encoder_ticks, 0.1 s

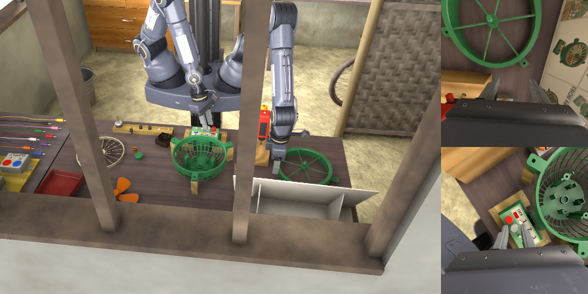R joints -56 50 -10 130 -52 2 36, 268 63 90, 12 24 -96, 90 -44 0, 27. L joints 3 40 -21 98 -9 37 79, 465 340 92, 0 0 -100, 100 0 0, 65. Torso joints 576. Base. Camera 1462 226 1085, -73 -7 -68, -10 99 1
1416,2615,1937,3522,1456,2072,2457,27,2086,2504,1813,3167,1940,2470,2942,65,576,0,0,2048

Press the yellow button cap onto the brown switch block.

1533,2528,2057,3516,1476,2197,2408,40,2086,2504,1813,3167,1940,2470,2942,65,575,0,0,2048
